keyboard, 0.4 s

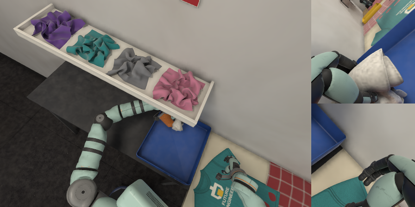R 436 818 95, 0 100 0, 46 0 89, 43, tips 12 11 105, 17 67 105, 3 67 105. L 234 877 339, 26 96 -7, -93 27 25, 20, tips 13 -24 105, 18 -56 106, 3 -56 105. Base. Camera 1776, 10 89 45, 99 -12 0

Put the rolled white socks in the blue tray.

L> d18 f17 s8 i1 j3 x3
